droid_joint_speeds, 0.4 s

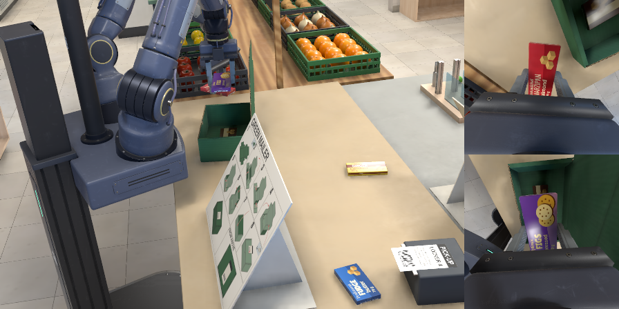R joints -39 45 2 95 -20 55 -5, 399 64 215, 0 0 -100, 85 -52 0, 57. L joints 6 42 -3 99 -29 40 -53, 479 262 108, 0 0 -100, -92 -39 0, 49. Torso joints 572. Base. Camera -353 -1468 859, 39 79 -47, 87 -48 -9

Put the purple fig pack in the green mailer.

[0.06, 0.49, -0.13, 0.09, -0.14, -0.60, 0.10, 0.54, 0.00, 0.00, 0.00, 0.00, 0.00, 0.00, 0.00, 0.61, 0.000, 0.000, 0.000, 0.000]
